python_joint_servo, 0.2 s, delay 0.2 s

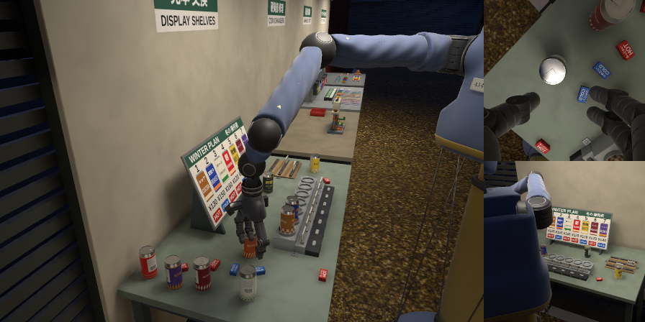R joints 96 8 -127 61 -60 22 -128, 962 -65 172, -1 0 -100, 7 -100 0, 64, tips 0 -44 176, 15 42 178, -15 42 178. Torso joints 920. Base. Camera 1284 726 797, -32 -87 -38, -94 35 -1
arm.servo_j([1.674, 0.146, -2.216, 1.058, -1.056, 0.388, -2.229])
arm.gripper.move(0.064)
arm.move_thumb(0.000, -0.044, 0.176)
arm.move_index(0.015, 0.042, 0.178)
arm.move_middle(-0.015, 0.042, 0.178)
torso.move(0.920)
base.move(0.000, 0.000, 0.000)

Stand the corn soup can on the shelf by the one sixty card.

arm.servo_j([1.613, 0.065, -2.242, 0.904, -1.039, 0.421, -2.481])
arm.move_middle(-0.015, 0.043, 0.178)
